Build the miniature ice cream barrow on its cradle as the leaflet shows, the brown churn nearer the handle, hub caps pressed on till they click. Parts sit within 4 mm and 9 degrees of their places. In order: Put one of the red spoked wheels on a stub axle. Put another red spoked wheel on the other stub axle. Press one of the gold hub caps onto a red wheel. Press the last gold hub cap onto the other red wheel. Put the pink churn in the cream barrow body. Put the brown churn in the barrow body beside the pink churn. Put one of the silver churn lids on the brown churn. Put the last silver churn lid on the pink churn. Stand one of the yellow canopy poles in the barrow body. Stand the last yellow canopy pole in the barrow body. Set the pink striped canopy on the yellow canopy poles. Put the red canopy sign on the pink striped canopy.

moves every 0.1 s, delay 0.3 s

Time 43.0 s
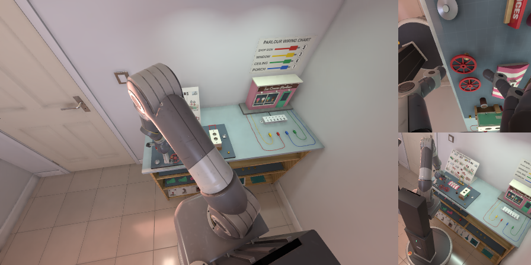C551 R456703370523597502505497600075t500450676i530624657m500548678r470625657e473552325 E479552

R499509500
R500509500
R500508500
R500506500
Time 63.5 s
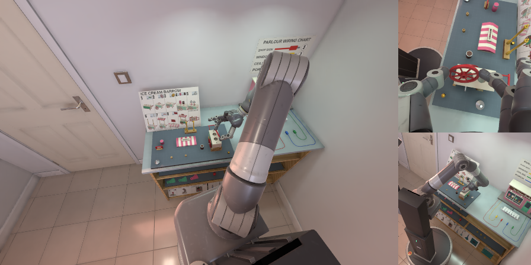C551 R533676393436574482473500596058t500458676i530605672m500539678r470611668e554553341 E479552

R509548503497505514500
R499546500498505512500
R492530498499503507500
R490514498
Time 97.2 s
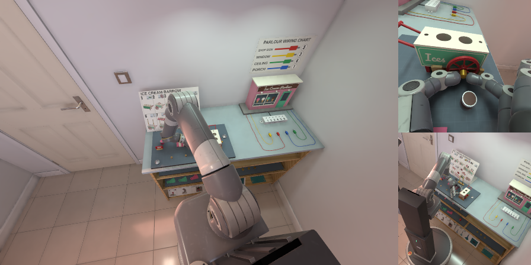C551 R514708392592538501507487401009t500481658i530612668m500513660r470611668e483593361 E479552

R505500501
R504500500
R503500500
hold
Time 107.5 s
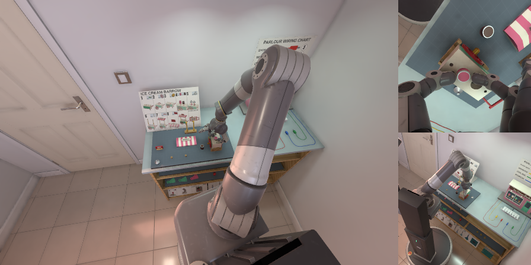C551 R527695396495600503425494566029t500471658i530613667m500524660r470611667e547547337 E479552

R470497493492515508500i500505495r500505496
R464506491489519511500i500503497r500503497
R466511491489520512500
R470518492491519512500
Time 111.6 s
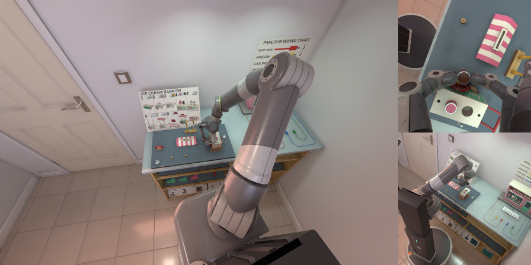C551 R508690394469594486448496585021t500475658i530615665m500520660r470613666e555553341 E479552

R525500520499472500500
R519506516499481500500r500501499e503519514
R512510509500490499500r500499500e503515510
R506507503
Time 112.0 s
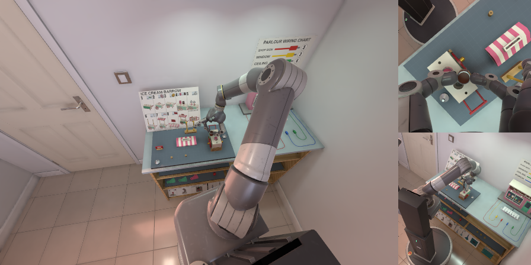C551 R520686402480594472415497552021t500475658i530611667m500520660r470613667e556559346 E479552

hold
hold
hold
R500501500
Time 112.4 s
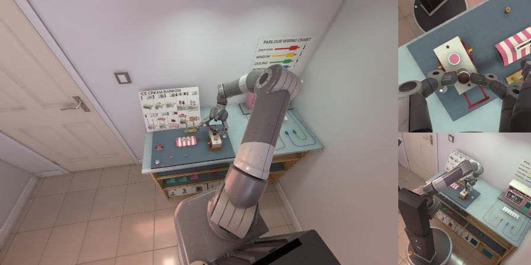C551 R525689405484594469408497540021t500475658i530610668m500520660r470611667e558565350 E479552

R500502500
R500503500
R500504500
R500506500
R500506500
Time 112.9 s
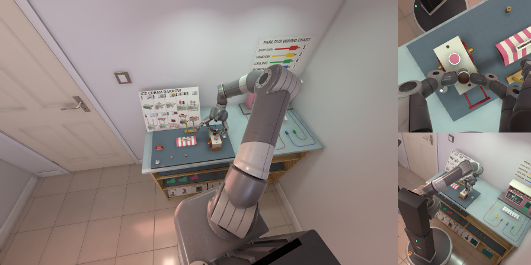C551 R525689405484594470408497540021t500475658i530610668m500520660r470611667e558565350 E479552

R500507500
R500507500
R500507500500500501500
R500506500
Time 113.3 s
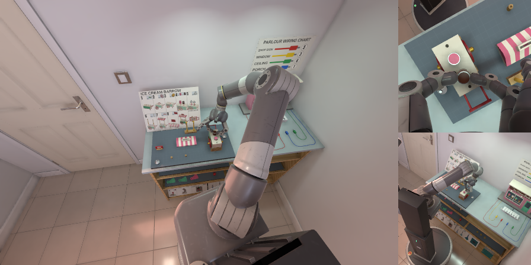C551 R525692405484594470408497540021t500475658i530610668m500520660r470611667e558566351 E479552

hold
R500501500
hold
hold
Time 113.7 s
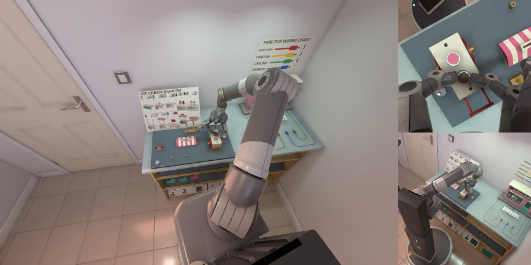C551 R525695405483594469408497540021t500475658i530610668m500520660r470611667e558568352 E479552

R500500500t500501499
R500499500t500501500m500499500
Rt500499500m500501500
Rt500498500m500502500
Rt500496500m500503500
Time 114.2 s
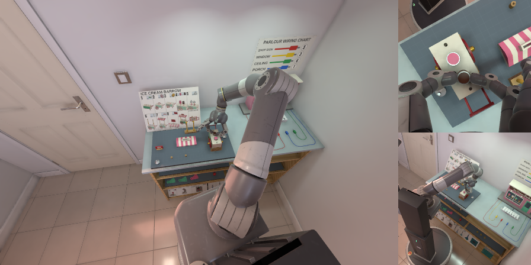C551 R525695405483594470408497540021t500475658i530610668m500520660r470611667e558568352 E479552

R500497500i500502499m500504500r500502499
R502490501501502499500t500499500i500508495m500504500r500508495
R505484502502505499500i500510493r500510493
R514489505504514498500i500509493r500508493
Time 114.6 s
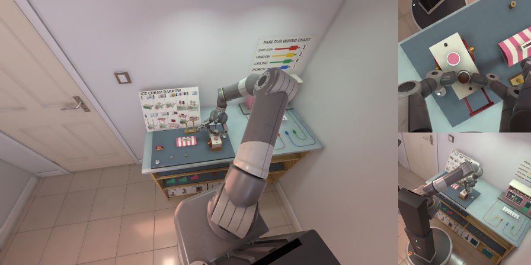C551 R525695405483594470408497540026t500473658i530610668m500522660r470611667e558568352 E479552

R523498508507524495500i500506495r500505495
R525505510508529494500i500504496r500505496
R522507509508530493500r500503498
R520509508508530491500i500502498r500503497
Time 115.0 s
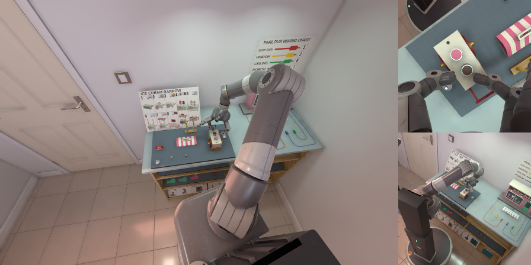C551 R529690407482596477416497554030t500472658i530621660m500526660r470619662e559564348 E479552

R518512508507529490500r500504496
R517516508505528491500
R516519508504526491500
R511519505503517493500
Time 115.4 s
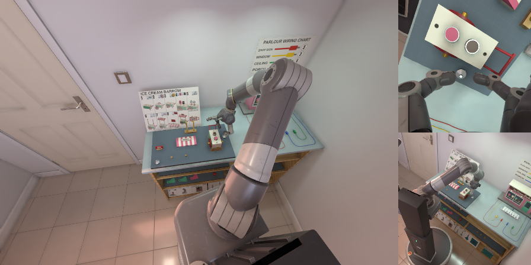C551 R539694411488599495449498586030t500472658i530624657m500526660r470621660e558558344 E479552

R505516502502508496500
R502510500501503498500
hold
hold
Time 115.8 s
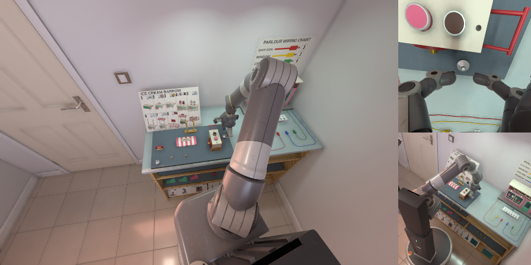C551 R546702414499600502479498598030t500472658i530625657m500526660r470625657e550558347 E479552

hold
R500505500t500505500m500495500
R500510500
R500514501m500495500
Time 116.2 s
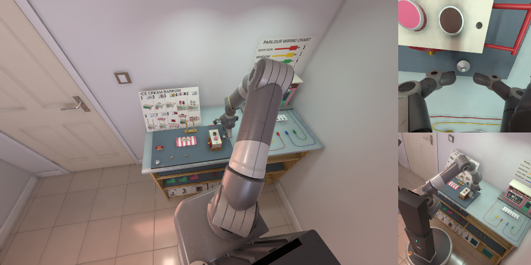C551 R546703414500600503480497598030t500472658i530625657m500526660r470625657e549559348 E479552

R500515500t500501499i500498502m500497498r500498502
R500513499t500501500i500500501m500499500r500501500
R500508500500500500500t500499499i500499501m500498499r500499501
R500504500t500500499i500495504m500497500r500495504
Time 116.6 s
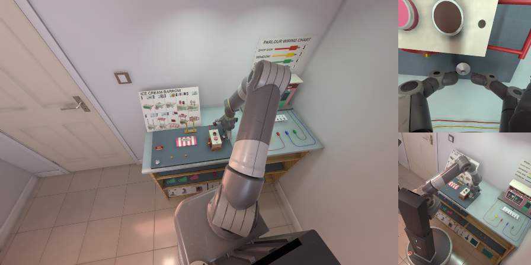C551 R546708414500600503480497598021t500477658i530625657m500521660r470625657e549561350 E479552

Rt500501500i500501499m500500501r500500499
R500500500i500503497r500505496
Ri500506494r500509492
Rt500504501m500496500r500505495
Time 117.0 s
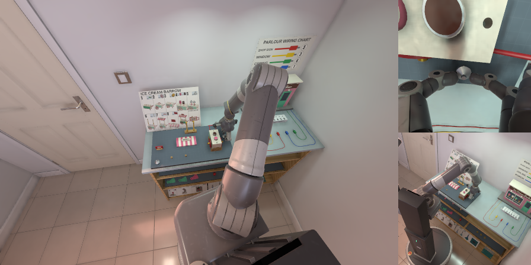C551 R546711414500600502480498598018t500477657i530619662m500518659r470619662e549564352 E479552

Rt500505501m500495500
Rt500505500m500495500
Rt500504500m500495500
Rt500504500m500495500
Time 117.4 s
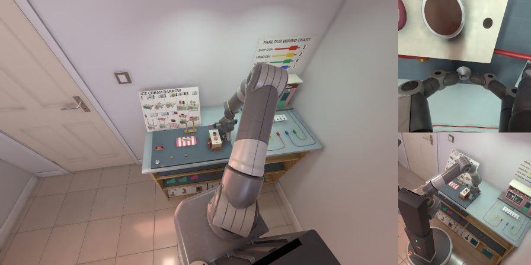C551 R546711414500600503480497598015t500479658i530619662m500517660r470622659e549564352 E479552

Rt500498500m500495500
Rt500500499m500498499
Rt500501498i500502498m500497497r500502498
R500499500i500501500m500499498r500501500
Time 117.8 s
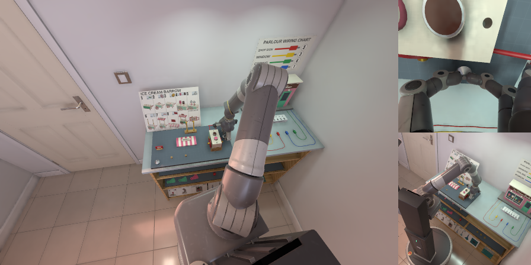C551 R546711414500600503480497598006t500483659i530619662m500513661r470619662e549564352 E479552

R500492500t500503499i500499500m500497499r500499500
R499483500
R497469499500504500500i500496503r500496503e499481486
R493458497500508500500i500494504r500494504
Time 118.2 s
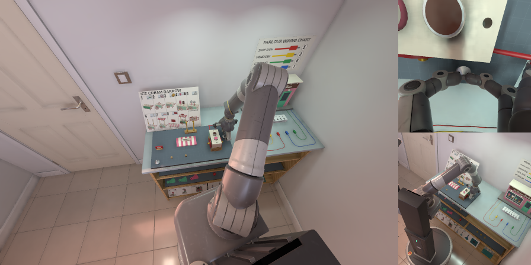C551 R546711414500600503480497598005t500483657i530618663m500511659r470618663e549564352 E479552

R483456492500513500500
R472460488499516500500
R463472485499514500500
R460486483499510500500
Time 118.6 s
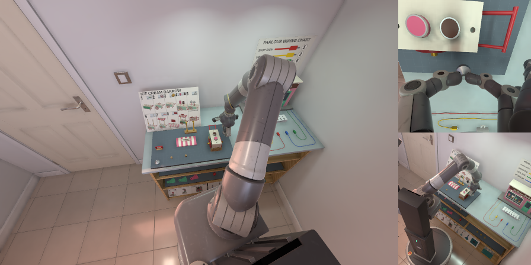C551 R543696413500600503489497599005t500483658i530613666m500511660r470613666e548556346 E479552

R471499487499505500500
R485507494i500499501r500499501
R495507498
hold
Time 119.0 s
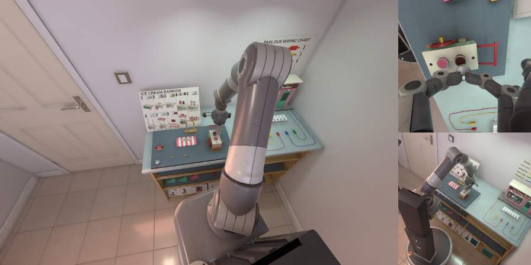C551 R528686407501600503507497600005t500483658i530611667m500511660r470611667e537545338 E479552

hold
hold
R500501500
R500503500
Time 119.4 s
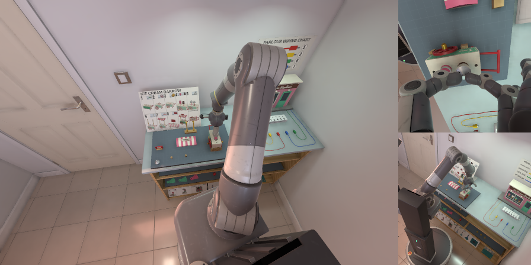C551 R526688406501600502508498600005t500483658i530610668m500511660r470610668e534545339 E479552

R500503500
R500503500
R500504500501500500500
R500505500
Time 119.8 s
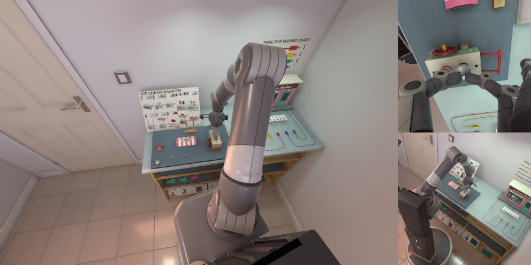C551 R526689406501600502508498600005t500483658i530610668m500511660r470610668e535545339 E479552

R500505500
R500504500
R500502500
hold
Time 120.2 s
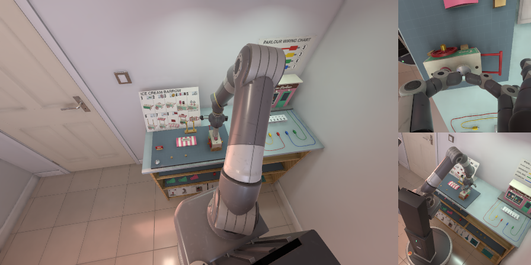C551 R526691406501600503508497600005t500483658i530610668m500511660r470610668e535546340 E479552

hold
Rt500501500m500498499
Rt500500501m500499500
Rt500498500m500502500
R500500500t500497500m500503500
Rt500496500m500504500
R500498500t500494500i500504497m500507500r500504497
R497489499t500497500i500509494m500506500r500509494
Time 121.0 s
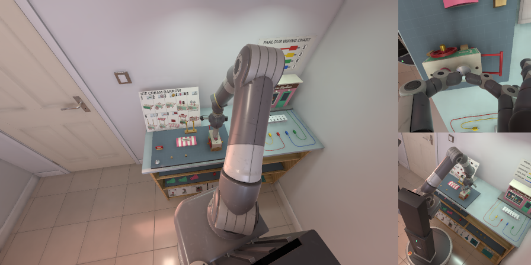C551 R526691406501600503508497600006t500483658i530610668m500512660r470610668e535547341 E479552

R491481496500499500500i500511492r500511492
R474482488500495500500i500509493r500509493
R457489480500491500500i500505495r500505495
R448494476499488500500i500503497r500503497e483491490
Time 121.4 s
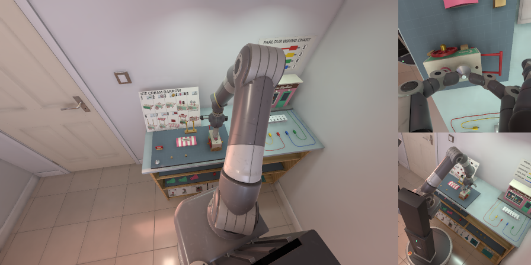C551 R525689406500600503508497600017t500478658i530614665m500518660r470614665e534546339 E479552

R446497475499486500500i500502498r500502498e483494492
R447498475500484500500i500502499r500502499e481495493
R446498475500483500500
R446499475499482500500
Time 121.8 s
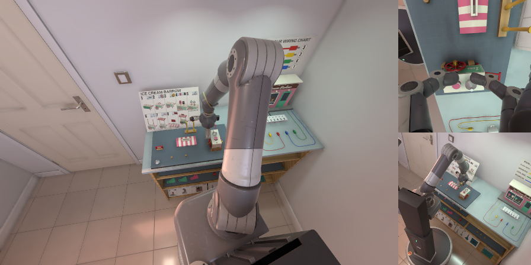C551 R509684398500600503495497600019t500478658i530623658m500520660r470623658e528540334 E479552

R446500476499482500500
R447503476500482500500
R447505475500482501500
R448509475499483501500
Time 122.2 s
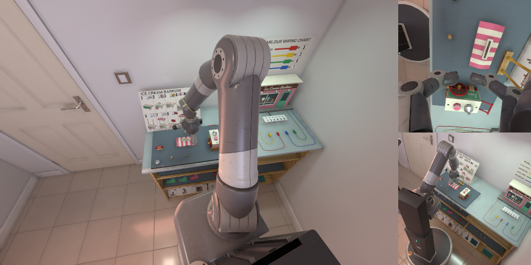C551 R484683387500600503470497595019t500478658i530625657m500520660r470625657e519539331 E479552

R448514476499483500500
R449520477500484500500
R451524478500486501500
R455527479500487501500e469522512
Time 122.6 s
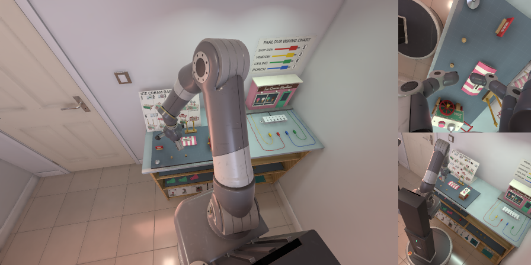C551 R461685377499600502445498583019t500478658i530625657m500520660r470625657e508540332 E479552

R460527481501490501500e470522510
R472523487501494501500e476518506
R485517493500497501500e484512504
R495509498500499501500e494506503
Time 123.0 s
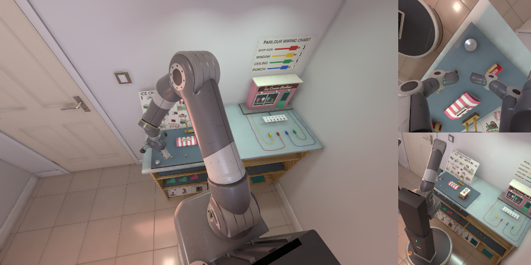C551 R439696367499600501427498569019t500478658i530625657m500520660r470625657e494549337 E479552

hold
hold
hold
R501504500
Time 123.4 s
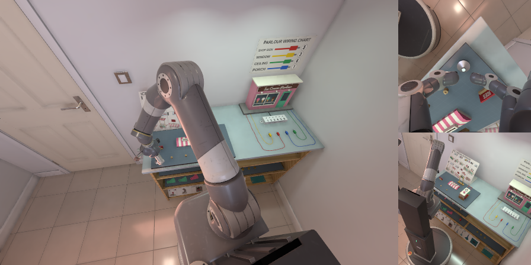C551 R430704363498600501423498564019t500478658i530625657m500520660r470625657e486555340 E479552

R501509500
R500514500
R500516500
R500513500
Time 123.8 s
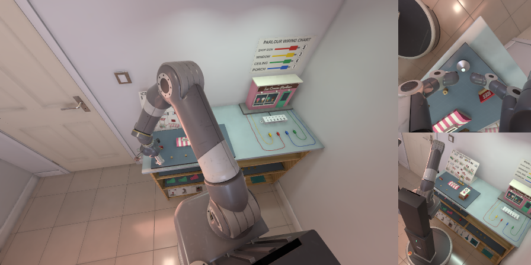C551 R430704363498600502423497564019t500478658i530625657m500520660r470625657e486555340 E479552

R500508500
R500504500
hold
hold
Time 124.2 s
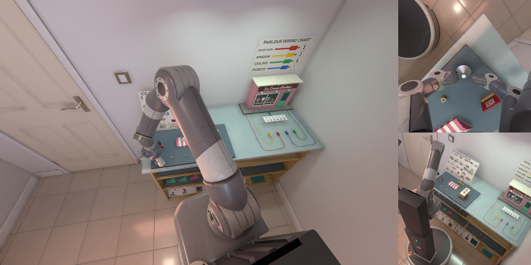C551 R430710363498600502423498564019t500478658i530625657m500520660r470625657e483559342 E479552

hold
Rt500505500m500495500
hold
Rt500505500m500495500
Rt500504500m500495500
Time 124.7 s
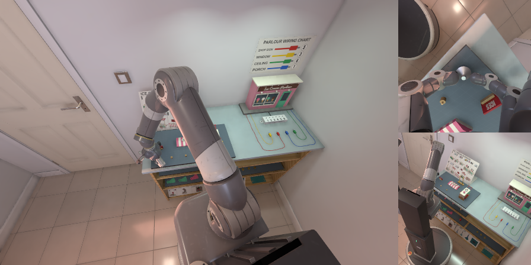C551 R430711363498600502423497564019t500478658i530625657m500520660r470625657e482560342 E479552

Rt500503500m500495500
Rt500504500m500495500
Rt500500499m500498498
Rt500500498i500497503m500497497r500497503
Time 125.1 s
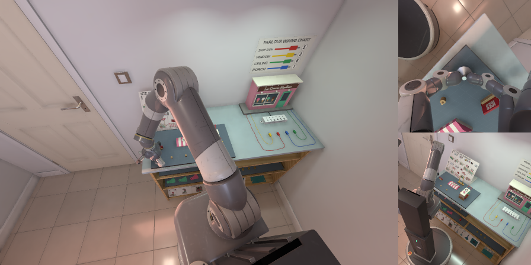C551 R430711363498600502423497564007t500483658i530625657m500513661r470625657e482560342 E479552

R501496500i500495504r500495504
R503488501500499500500t500502499i500494505m500496499r500494505
R514482505500496500500i500495504r500495504
R531481511500493500500i500494505r500494505
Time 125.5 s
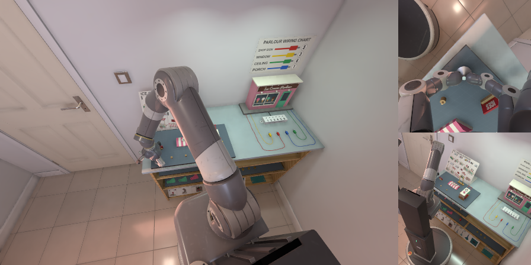C551 R430711363498600502423497564006t500483658i530623658m500512660r470623658e483560342 E479552

R544483515500489500500i500494504r500494504
R551485518500486500500i500496503r500496503
R553487518499484500500
R553488519499483499500i500497502r500497502
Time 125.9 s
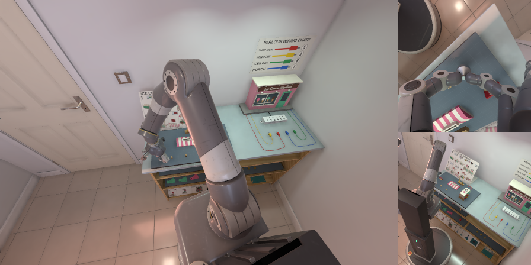C551 R440704366498600502418497558005t500483658i530616664m500511660r470616664e490554341 E479552

R553489519500482499500i500498501r500498501
R552489518500481500500
R552489518499481500500i500499500r500499500
R553489519499481499500e546498497
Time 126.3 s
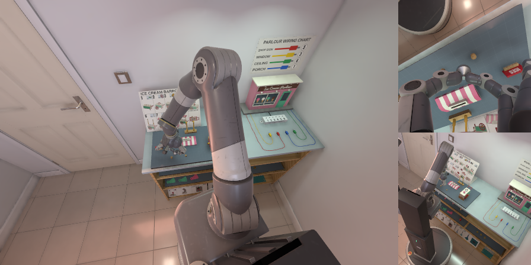C551 R463698374497600501406497535005t500483658i530612667m500511660r470612667e509548342 E479552

R553489518500481499500
R552489518500481500500
R553489518500482500500
R554490519500484499500
